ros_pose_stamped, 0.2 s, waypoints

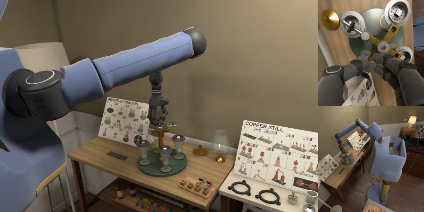R 799 -306 247, 0 0 -100, -88 48 0, 10, tips 0 -17 177, 15 13 177, -15 17 178. Base. Camera -539 -864 891, 87 36 -35, 36 -93 -6
pose: {position: {x: 0.7988, y: -0.3059, z: 0.2467}, orientation: {x: 0.509, y: -0.861, z: 0.000, w: 0.002}}
gripper: {position: 0.0098}
thumb: {thumb_x: 0.0000, thumb_y: -0.0170, thumb_z: 0.1766}
index: {index_x: 0.0152, index_y: 0.0134, index_z: 0.1773}
middle: {middle_x: -0.0152, middle_y: 0.0171, middle_z: 0.1782}
base: {forward: 0.0000, left: 0.0000, turn_left: 0.000}

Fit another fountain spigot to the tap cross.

pose: {position: {x: 0.7991, y: -0.3057, z: 0.2466}, orientation: {x: 0.509, y: -0.861, z: 0.000, w: 0.002}}
gripper: {position: 0.0194}
thumb: {thumb_x: 0.0000, thumb_y: -0.0207, thumb_z: 0.1766}
index: {index_x: 0.0152, index_y: 0.0205, index_z: 0.1783}
middle: {middle_x: -0.0152, middle_y: 0.0211, middle_z: 0.1781}
